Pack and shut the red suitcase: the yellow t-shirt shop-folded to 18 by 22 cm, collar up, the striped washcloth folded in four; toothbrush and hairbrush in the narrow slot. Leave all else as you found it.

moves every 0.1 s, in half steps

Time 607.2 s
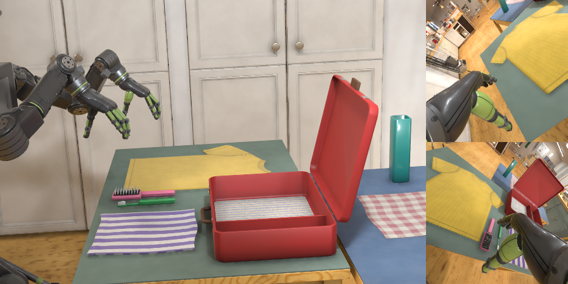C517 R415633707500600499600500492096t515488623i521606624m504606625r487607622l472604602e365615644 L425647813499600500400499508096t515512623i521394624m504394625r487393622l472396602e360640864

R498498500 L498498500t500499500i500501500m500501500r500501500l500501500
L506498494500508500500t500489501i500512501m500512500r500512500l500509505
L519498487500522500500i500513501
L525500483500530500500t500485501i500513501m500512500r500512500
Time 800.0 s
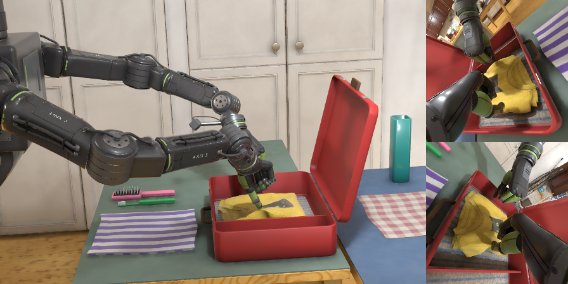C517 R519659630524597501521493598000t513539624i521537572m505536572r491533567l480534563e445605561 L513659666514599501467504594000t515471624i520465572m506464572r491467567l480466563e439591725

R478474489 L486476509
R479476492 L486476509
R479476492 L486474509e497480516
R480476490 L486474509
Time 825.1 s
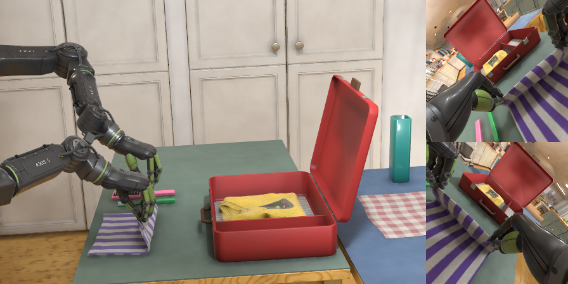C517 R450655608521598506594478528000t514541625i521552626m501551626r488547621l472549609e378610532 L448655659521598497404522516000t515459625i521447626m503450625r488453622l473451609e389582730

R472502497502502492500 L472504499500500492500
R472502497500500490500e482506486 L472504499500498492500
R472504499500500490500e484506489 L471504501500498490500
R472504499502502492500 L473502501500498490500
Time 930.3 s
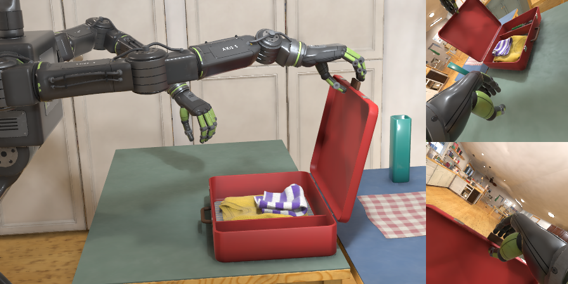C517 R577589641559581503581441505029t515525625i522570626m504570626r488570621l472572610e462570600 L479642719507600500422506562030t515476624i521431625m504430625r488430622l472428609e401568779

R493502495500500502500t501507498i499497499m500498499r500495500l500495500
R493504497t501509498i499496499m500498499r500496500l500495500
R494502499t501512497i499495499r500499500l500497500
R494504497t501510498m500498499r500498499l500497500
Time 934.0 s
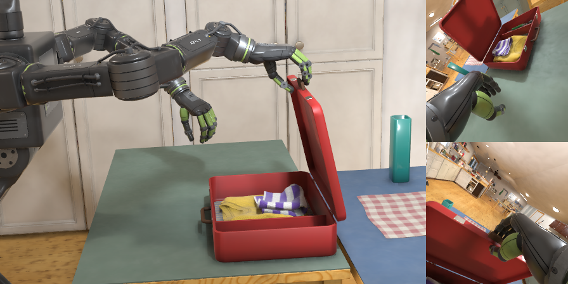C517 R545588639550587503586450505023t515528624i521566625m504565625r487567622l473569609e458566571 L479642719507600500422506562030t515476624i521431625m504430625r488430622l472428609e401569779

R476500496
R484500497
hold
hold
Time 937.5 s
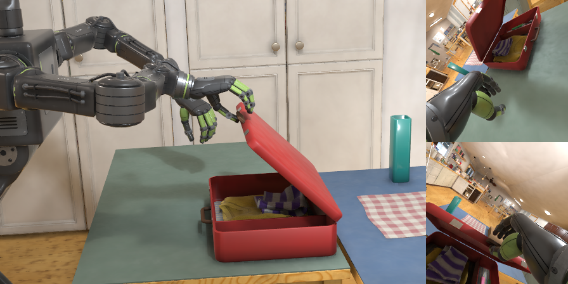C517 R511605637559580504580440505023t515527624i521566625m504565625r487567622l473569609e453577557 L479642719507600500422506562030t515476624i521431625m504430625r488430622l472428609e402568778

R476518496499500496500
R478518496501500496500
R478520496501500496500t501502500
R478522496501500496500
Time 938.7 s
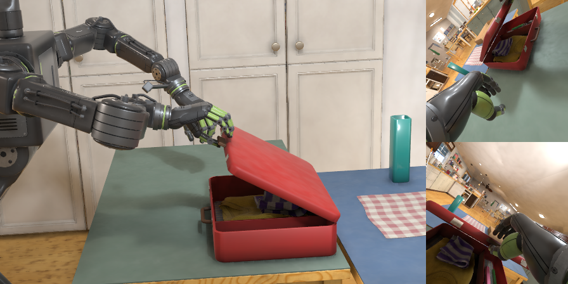C517 R499619636567574504574433505023t515528625i521566625m504565625r488567622l473569609e451588557 L479642719507600500422506562030t515476624i521431625m504430625r488430622l472428609e401568779

R484524497501500496500
R486524497501500496500
R486524497501502494500t500501500
R484526497
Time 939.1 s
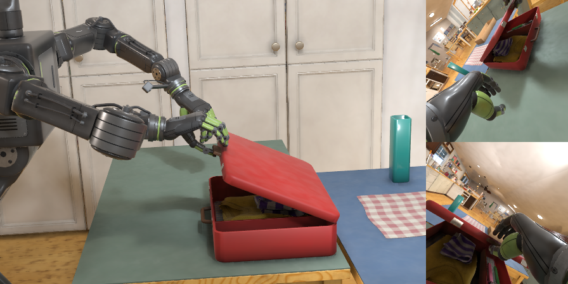C517 R496625636570571504571430504023t515528625i521566625m504565625r487567622l473569609e450593557 L479642719507600500422506562030t515476624i521431625m504430625r488430622l472428609e401568779

R486524497501500496500e499514506
R488522498499500496500e499510504
R492512499t500501499e499508504
R496504497500500498500e500502500
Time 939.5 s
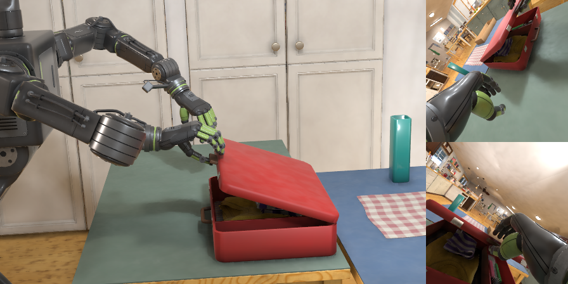C517 R494629636572570504570428504023t515528625i521566625m504565625r488567622l473569609e450596558 L479642719507600500422506562030t515476624i521431625m504430625r488430622l472428609e401568779

hold
R498496498
R496498497
R494506497
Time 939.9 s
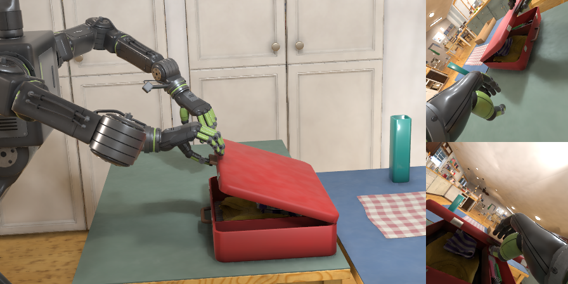C517 R494630636572569504569428504023t515527624i521566625m504565625r488567622l473569609e450596558 L479642719507600500422506562030t515476624i521431625m504430625r488430622l472428609e401568779

R492514499500500498500
R490518498501500496500
R490520498
R490520498500500498500
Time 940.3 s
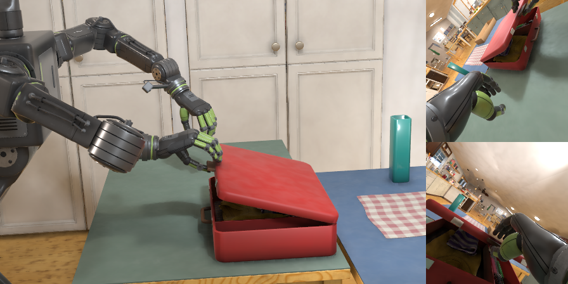C517 R492634636573568504568427504023t515527624i521566625m504565625r488567622l473569609e449599559 L479642719507600500422506562030t515476624i521431625m504430625r488430622l472428609e401568779

R493518497501500496500
R493518497501500496500
R492518499501500496500t501502500
R494518499e501506506
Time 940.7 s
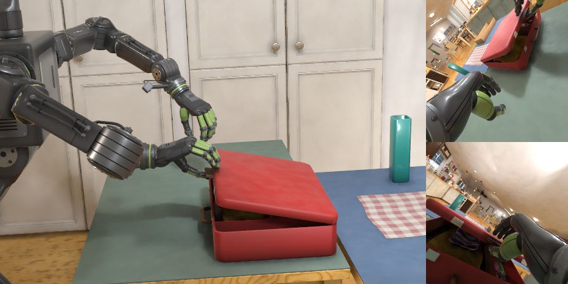C517 R491638636575566504566425504023t515528624i521566625m504565625r488567622l473569609e448602560 L479642719507600500422506562030t515476624i521431625m504430625r488430622l472428609e401568779

R494520497500500498500
R494518497501500496500
R492520499
R494520499500500498500t500501500
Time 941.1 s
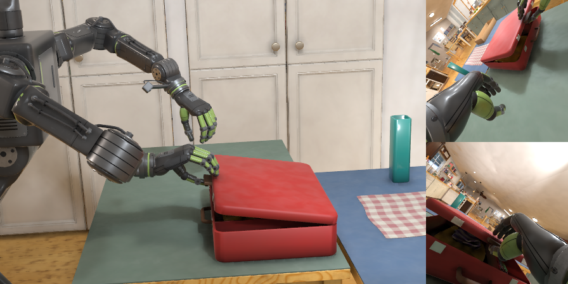C517 R490643636576564505564423504023t515528624i521566625m504565625r488567622l473569609e447605561 L479642719507600500422506562030t515476624i521431625m504430625r488430622l472428609e401568779

R494520497498500498500
R494518497499500496500
R496518499
R496510499
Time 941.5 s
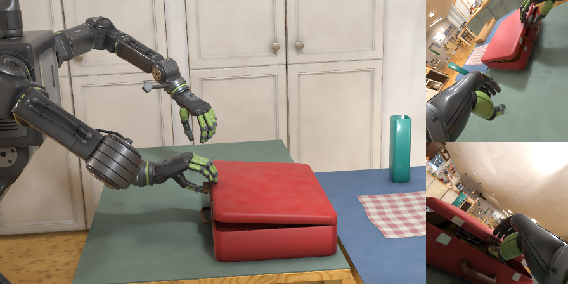C517 R489648636578563504563422504023t515528625i521566625m504565625r487567622l473569609e446608562 L479642719507600500422506562030t515476624i521431625m504430625r488430622l472428609e401568779

Rt499501500
R498498498
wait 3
R498502498
R498506498500500498500t500502499
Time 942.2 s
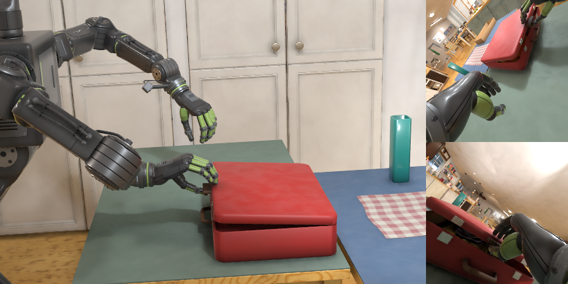C517 R489648636578563504563422504023t515527625i521566625m504565625r488567622l473569609e446608562 L479642719507600500422506562030t515476624i521431625m504430625r488430622l472428609e401568779

R498510498
R496510497
R496508497e503500507
R498508498500500498500
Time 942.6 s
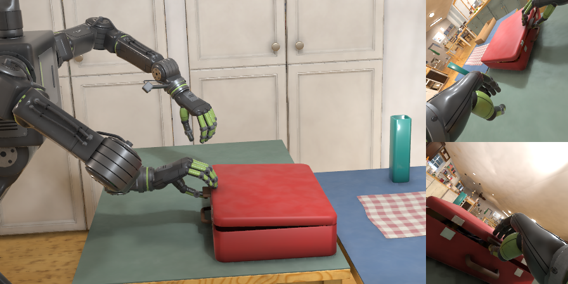C517 R489651636578562504562422504023t515528624i521566625m504565625r487567622l473569609e446609563 L479642719507600500422506562030t515476624i521431625m504430625r488430622l472428609e401568779

R498508498
R496508497
R498504498
Rt500501500m500501500
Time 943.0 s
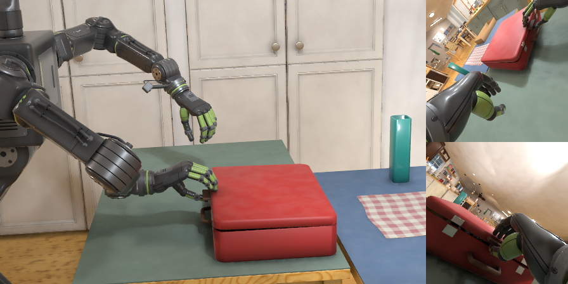C517 R489653636579562504561421504023t515528624i521566625m504566625r488567622l473569609e445610563 L479642719507600500422506562030t515476624i521431625m504430625r488430622l472428609e401568779

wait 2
R498500500
R498502500
R498504498
R498506498t500502500
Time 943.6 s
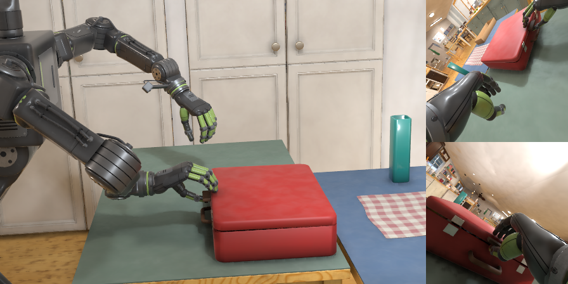C517 R489653636579562504561421504024t515528624i521566625m504566625r487567622l473569609e445611564 L479642719507600500422506562030t515476624i521431625m504430625r488430622l472428609e401568779

R498506498
R498504498
R498502498i500499500m500499500
hold
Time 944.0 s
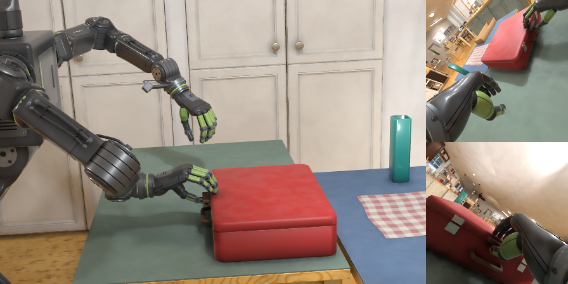C517 R489654636579561505561421504023t515528624i521567625m504567625r488567622l473569609e445611564 L479642719507600500422506562030t515476624i521431625m504430625r488430622l472428609e401568779

hold
R498504498m500498500
hold
Ri500498500m500497500
hold
R500504498t499500500
Ri500498499m500496499
R498504498t500494500i500504499m501502500r500505500l500505500
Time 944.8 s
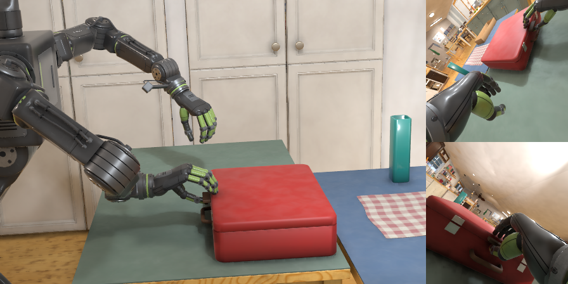C517 R489654636579561504561421504023t515528624i521566626m504567626r487567622l473569609e445612564 L479642719507600500422506562030t515476624i521431625m504430625r488430622l472428609e402568778

R494498497t500489500i500508499m501506500r500508500l500508500
R490492498t500491500i500509500m501507500
R484490497t500495500i500505500m500506499
R478492496m499502500
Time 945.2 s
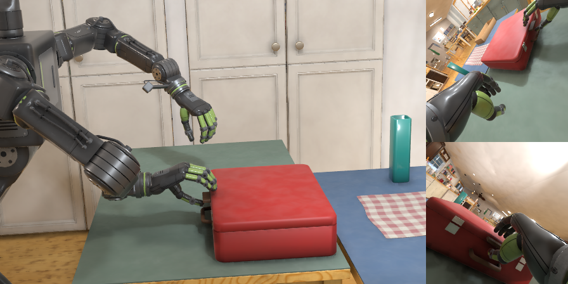C517 R487654635579562504562421504041t514519624i521575625m505574625r487574622l473576609e445612563 L479642719507600500422506562030t515476624i521431625m504430625r488430622l472428609e402568779

R476496497502500502500e487514491
R476496497e484516489
R476496497500500502500e487512493
R478498496500500502500
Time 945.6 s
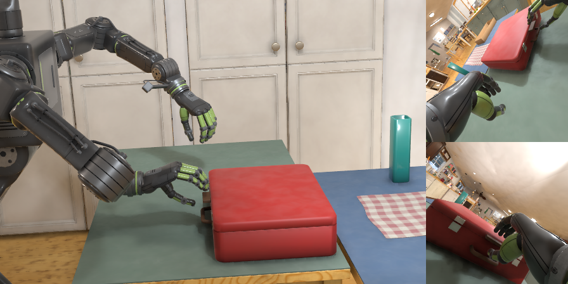C517 R482653635578563505563422504041t515519624i521575625m504574626r487574622l473576609e442614562 L479642719507600500422506562030t515476624i521431625m504430625r488430622l472428609e401568779

R478498498500500502500
R480498498500500502500e489512494
R486496497
hold
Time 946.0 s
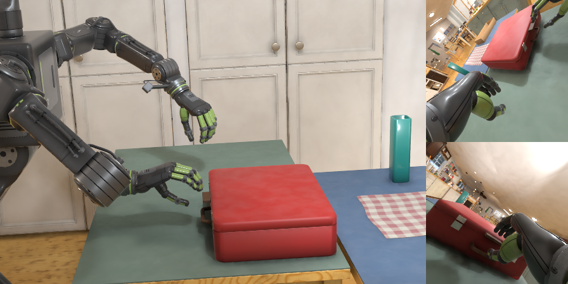C517 R478653635577564505564423504041t515519624i521575625m504574626r487574622l473576609e440616561 L479642719507600500422506562030t515476624i521431625m504430625r488430622l472428609e402568779

R498498498
hold
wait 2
R493492495495496507500t500489500i500511501m500512500r500512500l500512500 L492494499t500512500i500488500m500488500r500488500l500487500
R487484491490490512500t500477500i500523501m500520501r500519501l500519497 L486492499t500524500i500476500m500482501r500477500l499478498
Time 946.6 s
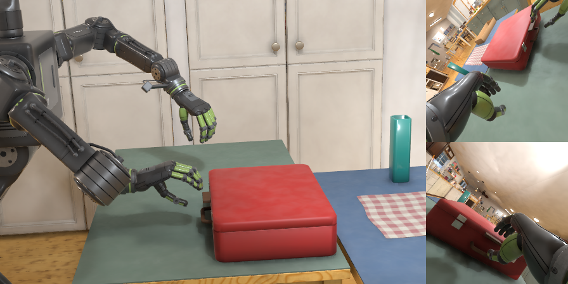C517 R478652635574567504566426507051t515514625i521581626m504580626r487580622l472584610e440615560 L478641719507600500422505562041t515481624i521425626m504425625r488424622l472421610e401568779

R486480489489488514500t501473499i500524500m500527500r500523501l500521494 L484490501t500533499i500470500m500472501r500475501l499474495
R488482490489488516500m500520499r500517499 L484490501m500477500r500480500l500481494
R488484488489488516500i500508499r500512499l500507497 L484490499m500483499r500488499
R488482488489488514500i500505499r500507499 L484492499i500495499r500491499l501496498
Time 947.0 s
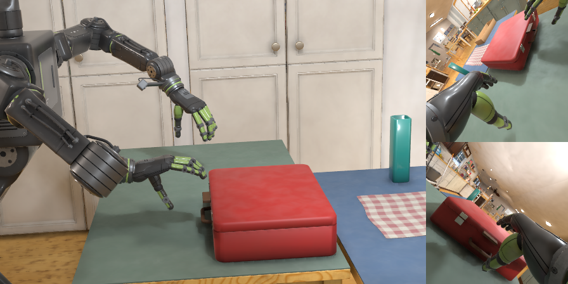C517 R475649632566575504573435520096t515490624i521603625m504604625r487603622l472601604e440609553 L475640719507600500422506562096t515510623i521399625m504397626r488399622l472398604e397569780

R488482490489488514500l500501500 L484492501
R488482490489488516500l500502499e504460476 L484492501
R488484488489486514500e501456472 L486492499
R488486488491482515500 L488494500
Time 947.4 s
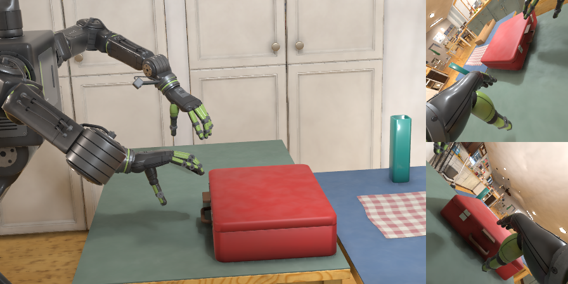C517 R473646630558582504577444531096t515490624i521603625m504604625r487605622l472602603e441600548 L472639720507600500422506562096t515511623i521395625m504396625r487395622l472397603e394569781

R488486486493482515500 L488494500
R490486486491482515500 L486494499
R488486488491482513500 L486494497
R488486488493482513500 L488496500
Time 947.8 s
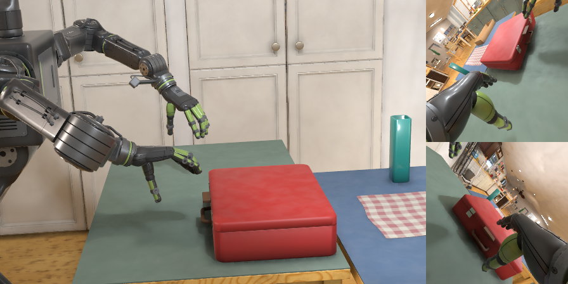C517 R470644628547588505577457547096t515490624i521603625m504604625r487605622l472603603e438591540 L469638720507600500422506562096t515511623i521395625m504396625r488395622l472397603e392570781

R490486486493482515500 L488496500
R490486486491482515500 L486494499
R488486488491482515500 L486494499
R488488488491482513500e486454479 L488496500
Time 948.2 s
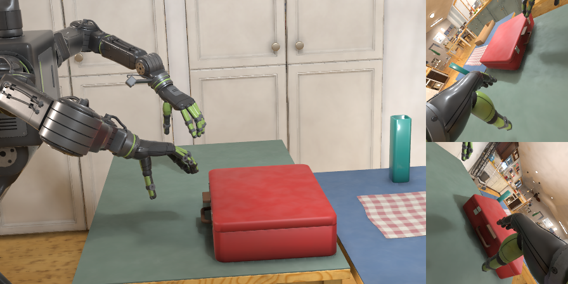C517 R468641625536593505574468559096t515490624i521603625m504604625r487605622l472603603e434582534 L467637720507600500422506562096t515511623i521395625m504396625r488395622l472397603e389570782

R488488488491482513500 L488496500
R490486488491482515500 L486494499
R490486488493482515500 L486494499
R488486486493482515500 L486496499
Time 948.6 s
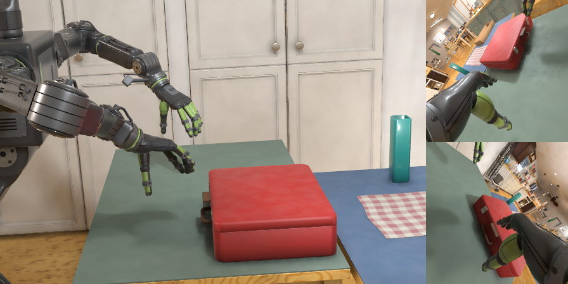C517 R465639622525597503568480571096t515490624i521603625m504604625r487605622l472603603e430573531 L464637720507600500422506562096t515511623i521395625m504396625r488395622l472397603e386571782

R488488488491482515500 L486496499
R490488488491482513500 L488496500
R493490493 L492496500
hold
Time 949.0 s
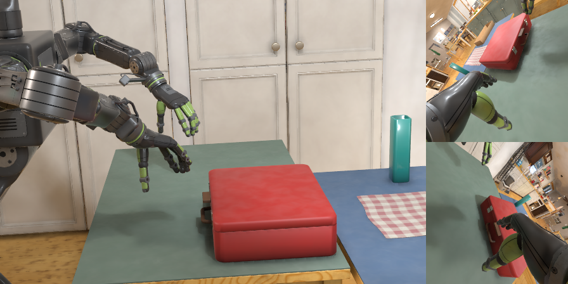C517 R463637620518598501562488578096t515490624i521603625m504604625r487605622l472603603e428566529 L463636720507600500422506562096t515511623i521395625m504396625r488395622l472397603e384572782

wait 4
R498500500
hold
hold
R500498500
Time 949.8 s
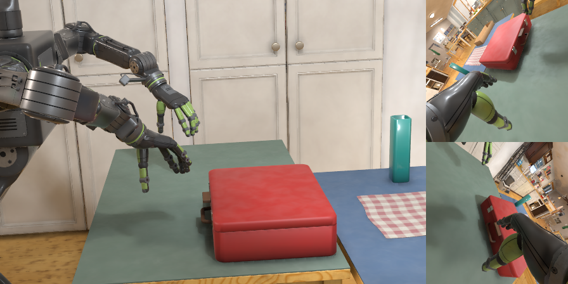C517 R463638620518598501562488578096t515490624i521603625m504604625r487605622l472603603e428566529 L463636720507600500422506562096t515511623i521395625m504396625r488395622l472397603e384572782

hold
hold
hold
hold
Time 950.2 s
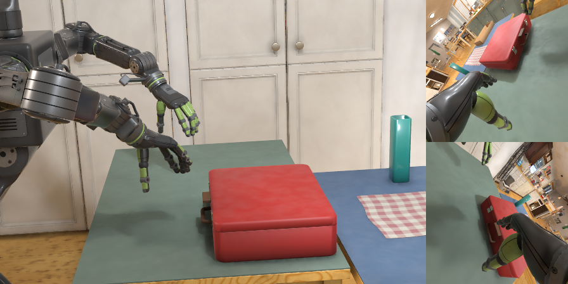C517 R464638620518598501562488578096t515490624i521603625m504604625r487605622l472603603e428566529 L463636720507600500422506562096t515511623i521395625m504396625r488395622l472397603e384572782

hold
hold
hold
hold
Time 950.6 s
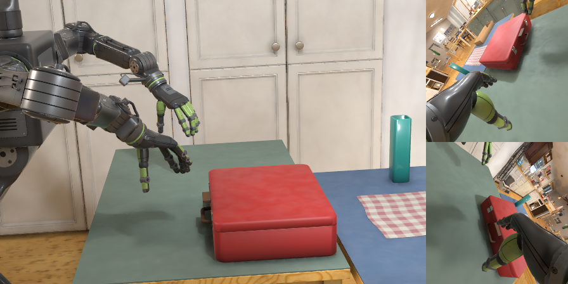C517 R464638620518598501562488578096t515490624i521603625m504604625r487605622l472603603e428566529 L463636720507600500422506562096t515511623i521395625m504396625r488395622l472397603e384572782

done
